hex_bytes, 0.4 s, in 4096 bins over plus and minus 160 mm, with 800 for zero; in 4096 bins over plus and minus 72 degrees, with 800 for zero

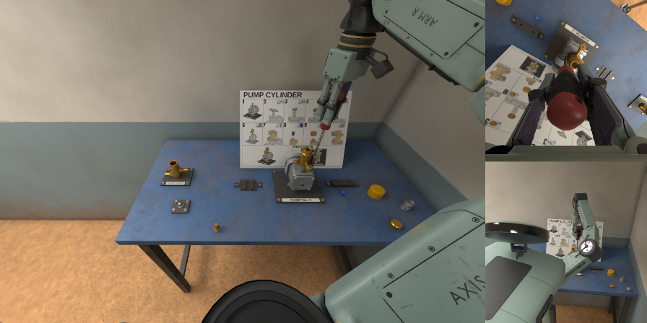R 227 232 428, -1 100 -1, -86 -1 -50, 31. Base. Camera 533, 0 69 73, 100 0 0

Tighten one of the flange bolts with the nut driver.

8028088017FA8028049DF800800800
